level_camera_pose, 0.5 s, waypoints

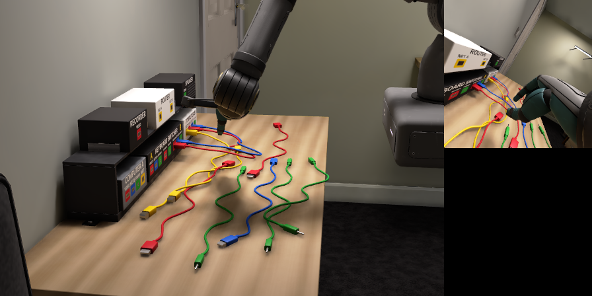R -2 292 1186, -19 83 52, 24 -47 85, 9, tips 13 24 104, 13 54 105, 5 36 62. Base. Camera 1165, 0 28 96, 100 1 0
R499573546481583552524453585009t500500500i500500500m500500500 B500500500

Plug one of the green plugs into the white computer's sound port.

R503574544491581557576468557010
